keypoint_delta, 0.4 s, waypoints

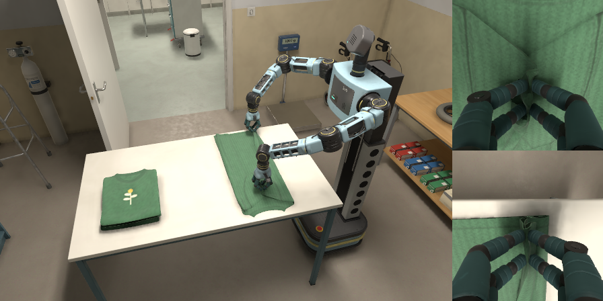R 139 1175 1672, 0 100 0, 97 0 23, 0, tips 18 -10 129, 19 7 128, -19 8 128, -19 -8 128. L 155 1181 1166, 0 100 -1, -97 0 -23, 0, tips 18 10 129, 19 -7 127, -19 -8 128, -19 8 128. Base. Camera 1215, -1 63 78, 100 2 0

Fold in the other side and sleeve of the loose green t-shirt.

R490504498476500494522500505t500488502i500515503m500513503r500487503 L492501498471499493518501505t500512503i500485504m500487503r500513503
